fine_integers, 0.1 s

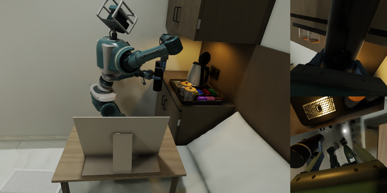R 339 -188 1096, 0 0 -100, -40 -92 0, 98. L 417 -62 964, 71 -71 -1, 71 71 1, 77. Base. Camera -414 -1256 1494, 45 77 -45, 88 -47 7
33885,-18840,109616,-30744,6394,35,9782,41662,-6230,96360,6273,14889,-6000,7681,0,0,0

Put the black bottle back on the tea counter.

33880,-18875,109624,-30785,6392,47,9782,41689,-6203,98267,6269,14869,-6003,6790,-12,0,2
